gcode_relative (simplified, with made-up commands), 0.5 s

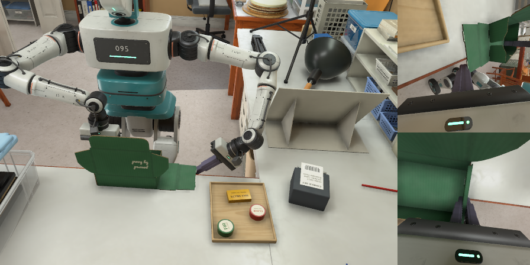R 393 -47 19, 14 0 -99, 1 -100 0, 9. L 362 301 -12, 1 -74 -67, 0 -67 74, 0. Base. Camera 1235 323 871, -78 -2 -62, -5 100 4

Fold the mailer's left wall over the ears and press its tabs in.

T1 G91 G1 X0.0 Y0.0 Z0.0 A0.0 B0.0 C0.0 S0.0
T2 G91 G1 X19.4 Y-16.7 Z48.8 A0.7 B0.0 C0.2 S15.0
